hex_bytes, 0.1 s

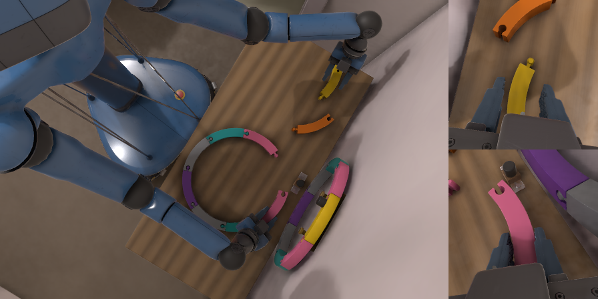R 134 1397 -136, 52 74 42, 63 0 -77, 30. L 344 1388 291, -22 83 -52, -87 8 49, 47. Base. Camera 1462, 0 100 5, 100 0 0

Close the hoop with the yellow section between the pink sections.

7EF80F82F82C8017D7FEB7C87E67FC7D98117AB7FF800800800
